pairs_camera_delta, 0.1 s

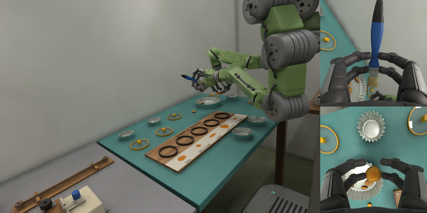R 408 -96 1203, 30 88 35, 49 18 -86, 28, tips 18 -22 131, 18 22 131, -18 25 131, -18 -25 131. L 196 -147 1048, -60 3 80, 9 -99 10, 10, tips 18 15 130, 18 -11 130, -18 -18 130, -18 19 130. Base. Camera 413, -15 -94 -30

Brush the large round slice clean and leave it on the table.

R: position x=+29 y=+15 z=+26 rotation rx=+3.8 ry=+7.1 rz=-1.3 thumb thumb_x=+0 thumb_y=+0 thumb_z=+0 index index_x=+0 index_y=+0 index_z=+0 middle middle_x=+0 middle_y=-29 middle_z=-19 ring ring_x=+0 ring_y=+30 ring_z=-18 | L: grip=-10 thumb thumb_x=+0 thumb_y=-5 thumb_z=-3 index index_x=+0 index_y=+11 index_z=-7 middle middle_x=+0 middle_y=+8 middle_z=-3 ring ring_x=+0 ring_y=-10 ring_z=-5 | base forward=+0 left=+0 turn_left=+0.0
